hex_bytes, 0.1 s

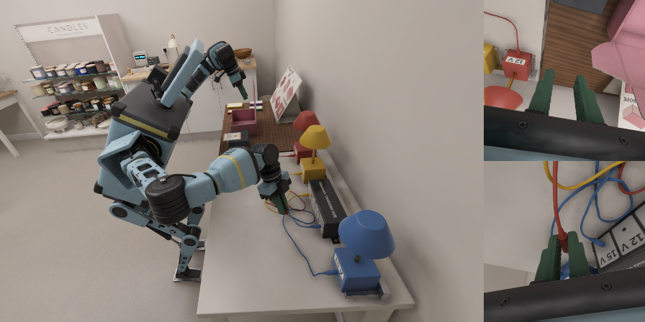R 86 590 538, 26 93 -26, 69 1 72, 11. L -20 382 1097, 35 93 1, -1 -1 100, 26. Base. Camera 1484, -5 57 82, 100 9 0

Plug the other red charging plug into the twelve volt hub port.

7BC8568247AD7E072BFFF800800800800800800C39800800800
